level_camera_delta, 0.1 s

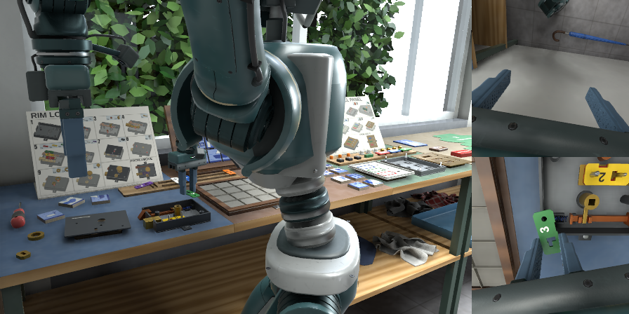R -139 391 1120, 0 100 0, -72 0 -69, 25. L -217 133 507, 1 100 0, 43 0 -90, 110. Base. Camera 452, 0 25 97, 100 -2 0

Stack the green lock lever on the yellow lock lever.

R493500478500472500475 B500500500
